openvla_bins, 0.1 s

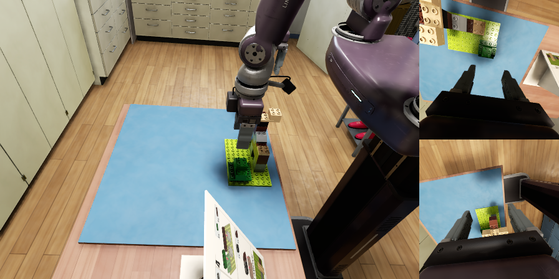R 162 -220 792, -7 71 70, 100 4 7, 80. L 78 -13 633, -6 72 69, 2 69 -73, 60. Base. Camera 1495, 7 -72 -69

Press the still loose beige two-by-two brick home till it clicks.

done
